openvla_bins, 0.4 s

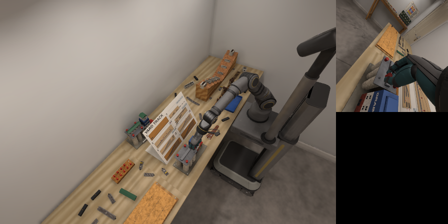R 161 211 1014, 4 65 76, -78 49 -38, 6, tips 14 30 105, 18 50 105, 4 47 105. Base. Camera 1091, -8 -65 -76

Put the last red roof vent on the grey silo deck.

129 133 133 128 128 128 0 127 128 129 128 128 128 128 128 128 128 128 128
